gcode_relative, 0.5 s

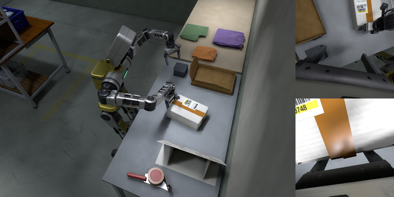R 453 71 53, 16 -6 -99, -33 -94 0, 100. L 405 315 308, 27 -22 -94, -64 -77 0, 110. Base. Camera 596 -966 1411, -20 60 -77, 96 27 -4

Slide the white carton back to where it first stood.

T1 G91 G1 X69.4 Y-24.1 Z-0.2
